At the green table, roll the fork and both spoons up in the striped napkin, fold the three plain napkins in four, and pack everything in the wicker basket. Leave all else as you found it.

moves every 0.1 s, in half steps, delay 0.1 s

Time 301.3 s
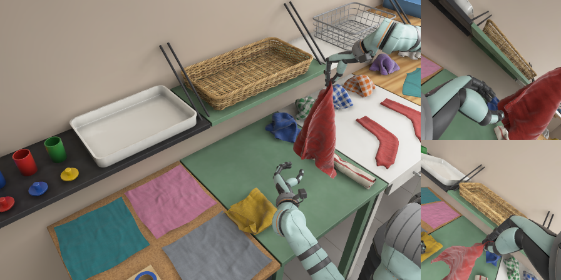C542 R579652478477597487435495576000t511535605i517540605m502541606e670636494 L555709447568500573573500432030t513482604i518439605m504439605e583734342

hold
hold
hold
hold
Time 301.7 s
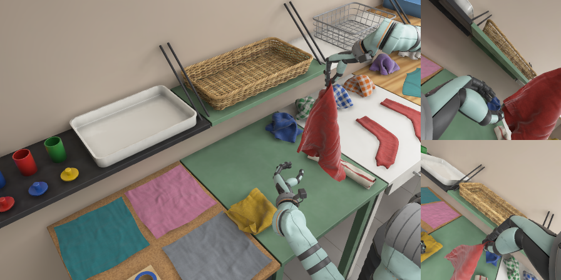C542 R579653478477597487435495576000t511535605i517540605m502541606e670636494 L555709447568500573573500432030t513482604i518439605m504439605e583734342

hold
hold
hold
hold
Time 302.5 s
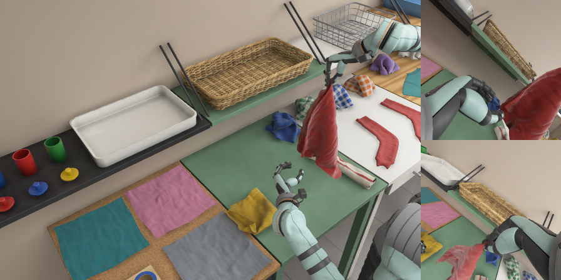C542 R579652478477597487435495576000t511535605i517540605m502541606e670636494 L555709447568500573573500432030t513482604i518439605m504439605e583734342

hold
hold
hold
hold
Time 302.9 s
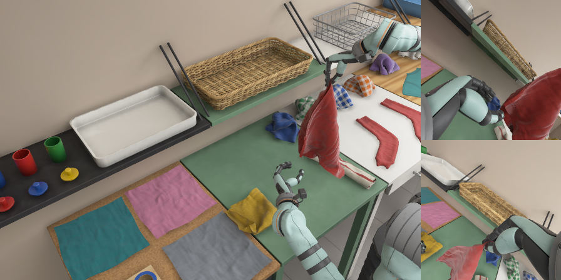C542 R579653478477597487435495576000t511535605i517540605m502541606e670636494 L555709447568500573573500432030t513482604i518439605m504439605e583734342

hold
hold
hold
hold
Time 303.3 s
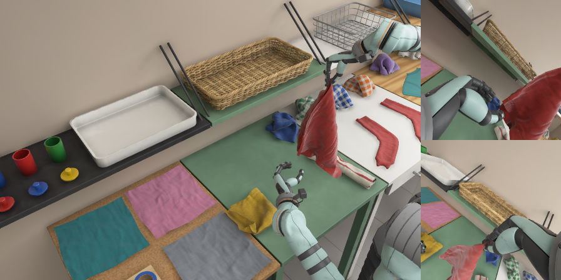C542 R579653478477597487435495576000t511535605i517540605m502541606e670636494 L555709447568500573573500432030t513482604i518439605m504439605e583734342

hold
hold
hold
hold
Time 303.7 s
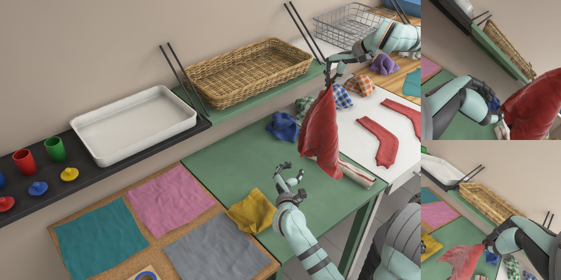C542 R579652478477597487435495576000t511535605i517540605m502541606e670636494 L555709447568500573573500432030t513482604i518439605m504439605e583734342

hold
hold
hold
hold
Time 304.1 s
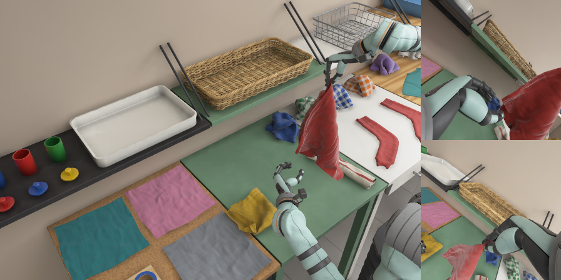C542 R579652478477597487435495576000t511535605i517540605m502541606e670636494 L555709447568500573573500432030t513482604i518439605m504439605e583734342

hold
hold
hold
hold
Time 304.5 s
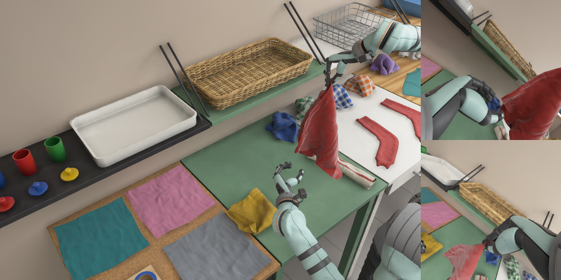C542 R579653478477597487435495576000t511535605i517540605m502541606e670636494 L555709447568500573573500432030t513482604i518439605m504439605e583734342

hold
hold
hold
hold
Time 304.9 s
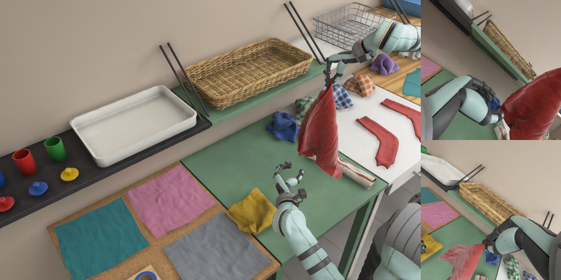C542 R579652478477597487435495576000t511535605i517540605m502541606e670636494 L555709447568500573573500432030t513482604i518439605m504439605e583734342

hold
hold
hold
hold
hold
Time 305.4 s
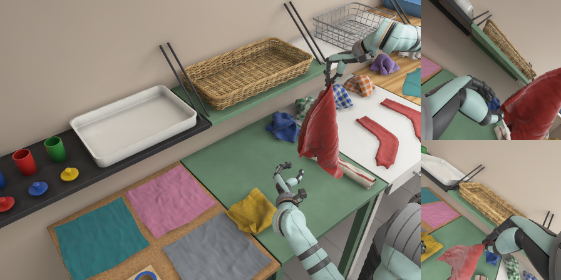C542 R579652478477597487435495576000t511535605i517540605m502541606e670636494 L555709447568500573573500432030t513482604i518439605m504439605e583734342

hold
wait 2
L502498501t500504500i500496500m500496500e494500499
L499498506501498498500e489498499
L500500513504498495500e491500505
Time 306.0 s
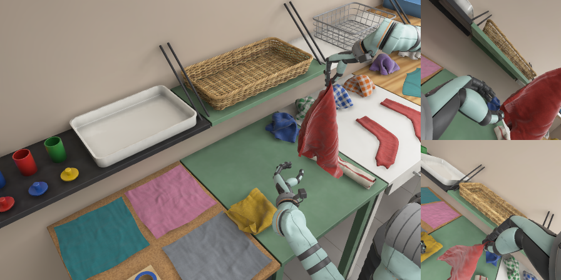C542 R579653478477597487435495576000t511535605i517540605m502541606e670636494 L555710447568500574574500432034t513483604i518437605m504437605e582734342

L501500521507498495500e492500512
L501500525507496495500e489500513
L502502528507496495500e488498512
L505502527508496493500e493500514
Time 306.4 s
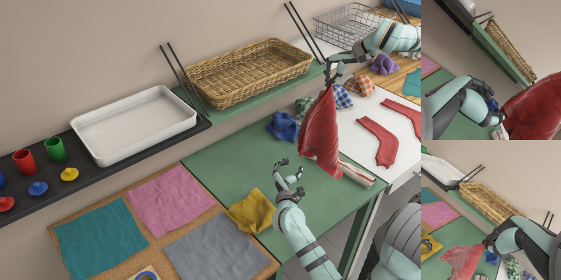C542 R579652478477597487435495576000t511535605i517540605m502541606e670636494 L555710452566494575575500434038t513486604i518435605m504435605e581734343

L508500526508496493500e500502518
L511498523506496496500e500502518
L514496522504498497500e498500514
L515496520e496498513
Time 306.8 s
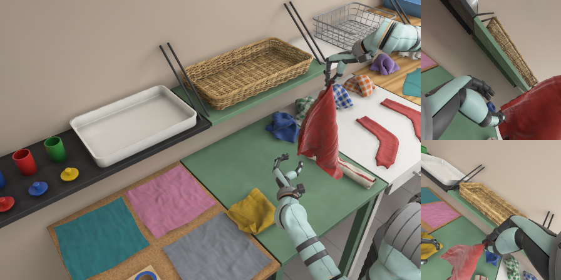C542 R579653478477597487435495576000t511535605i517540605m502541606e670636494 L556710458563487576577500436038t513486604i518435605m504435605e580734347

L516496521e492498512
L519494520e484498510
L519494520e480498508
L517494519e486498511
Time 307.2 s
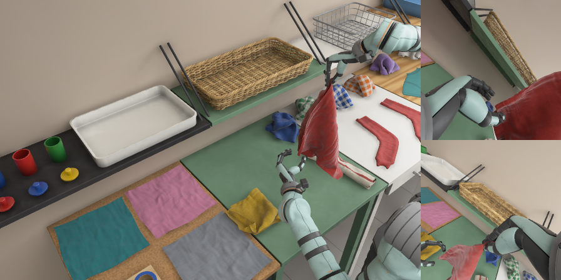C542 R579653478477597487435495576000t511535605i517540605m502541606e670636494 L560710463563486576577500436038t513486604i518435605m504435605e577734349

L517494515e492498512
L514494509e492498507
L509494504e489496504
L505494503e492498503
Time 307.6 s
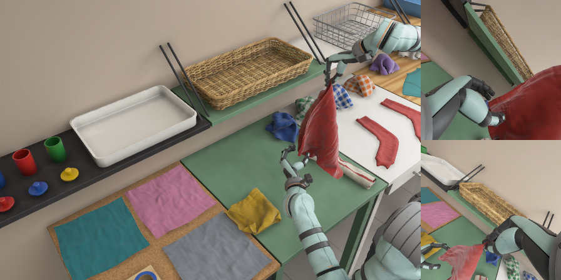C542 R579653478477597487435495576000t511535605i517540605m502541606e670636494 L563709467563486576577500436038t513486604i518435605m504435605e576734351

Le496500503
hold
hold
hold
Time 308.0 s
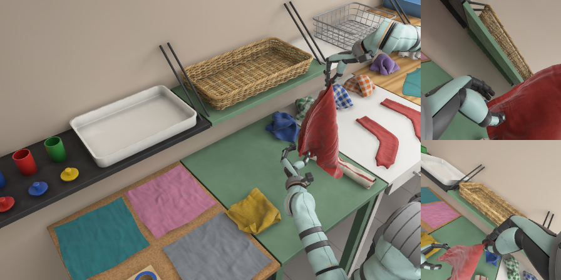C542 R579652478477597487435495576000t511535605i517540605m502541606e670636494 L563709467563486576577500436038t513486604i518435605m504435605e575734351

Lm500501500
L501498498t500495500i500504500m500505500
hold
Li500504500m500505500
Lt500497500i500504500m500505500
Lt500497500i500504500m500505500
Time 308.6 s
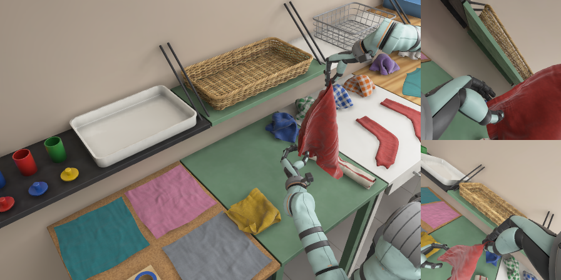C542 R579653478477597487435495576000t511535605i517540605m502541606e670636494 L563709467563486576577500436028t513481604i518440605m504441605e575733351

Lt500497500i500504500m500505500
Lt500497500i500504500m500505500
Lt500497500i500504500m500505500
Lt500497500i500504500m500505500
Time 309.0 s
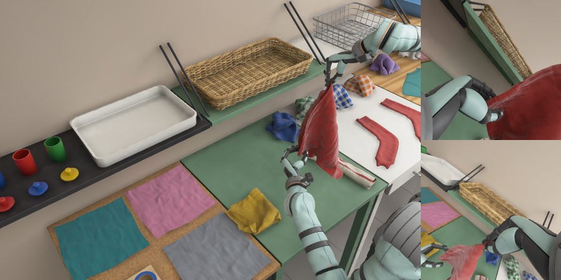C542 R579652478477597487435495576000t511535605i517540605m502541606e670636494 L563709467563486576577500436019t513478604i518445605m504448605e575733351

Lt500496500i500504500m500505500
Li500504500m500505500
Lt500496500i500504500m500505500
Lt499496500i500504500m500505500
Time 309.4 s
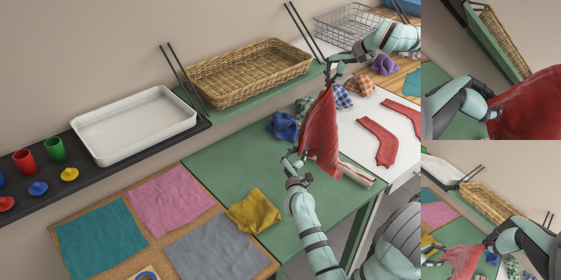C542 R579653478477597487435495576000t511535605i517540605m502541606e670636494 L563709467563486576577500436011t513474604i518449605m504453606e575733351

Lt499496500i500505500m500505500
Lt500496500i500505500
Lt500496500i500505500m500503499
Lt500496500i500505500m500505500
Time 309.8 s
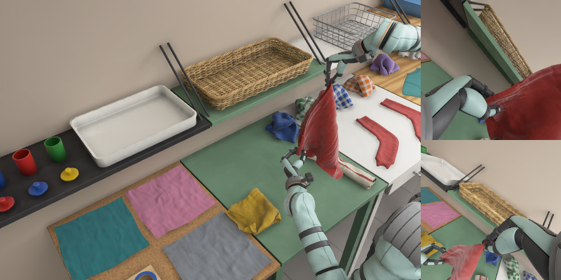C542 R579653478477597487435495576000t511535605i517540605m502541606e670636494 L563709467563486576577500436000t513469604i518455605m504458605e575733351

Lt500496500i500505499
Lt500495500i500506499
Lt500493500
Lt500493498i499503499m500503498
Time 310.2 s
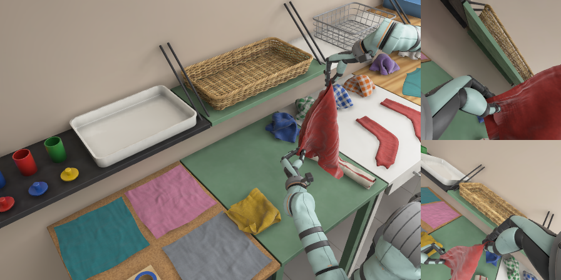C542 R579652478477597487435495576000t511535605i517540605m502541606e670636494 L563709467563486576577500436000t513469606i518459605m504460607e575733351

Lt501485495i499508497m500506496
Lt502478491i498512494m501508495
Lt502477491i498513494
Lt502478491
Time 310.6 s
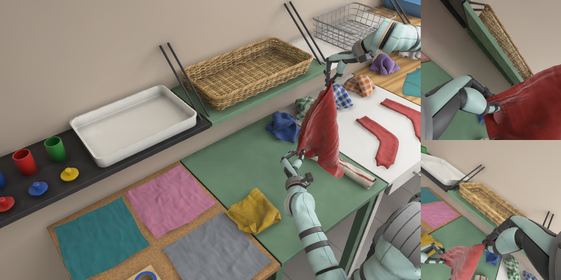C542 R579653478477597487435495576000t511535605i517540605m502541606e670636494 L563709467563486576577500436000t513468605i519460605m506460607e575733351

hold
hold
hold
R506500501 L500494496498500504500
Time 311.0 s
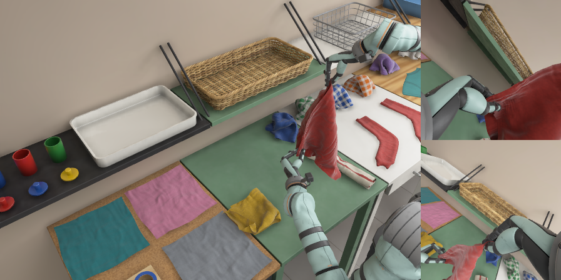C542 R579653478477597487435495576000t511535605i517540605m502541606e670636494 L563709467563486576577500436000t514468606i519460605m507460607e575733351

R509502504 L496492494495502506500
R516504508498500499500 L493488492489504510500
R523508511 L488482488484506515500
R526512515498500499500 L485478484482508520500
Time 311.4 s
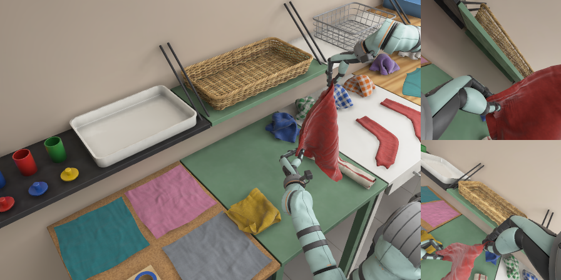C542 R583654480477596486435496576000t511535605i517540605m502541606e673637495 L561708465566497575575500434000t514468606i519460605m507460607e572733351

R529514518499500497500 L485474484478508523500
R530518517497500496500 L485472484477508524500
R529518514 L485472484477510524500
R529518514499500497500 L486472487476510522500
